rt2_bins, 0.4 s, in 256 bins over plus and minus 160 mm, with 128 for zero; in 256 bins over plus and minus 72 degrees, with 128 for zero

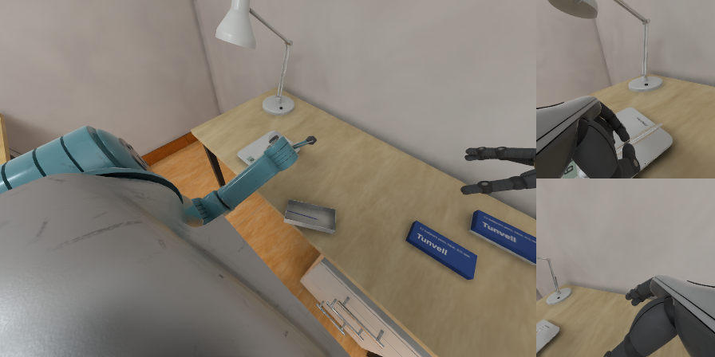R 582 -66 274, -12 77 -62, 99 14 -2, 96, tips 15 -12 123, 21 106 124, 4 106 125. L 522 353 71, 53 -2 -85, -21 -97 -11, 0, tips 17 -34 107, 19 -54 108, 6 -44 65. Camera 141 53 547, 41 42 -81, 72 -69 0

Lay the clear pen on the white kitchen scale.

0 128 128 128 128 128 128 0 128 128 128 128 128 128 128 128 128 138 177 103 129 145 146 254 128 128 128 128 128 128 128 128 128
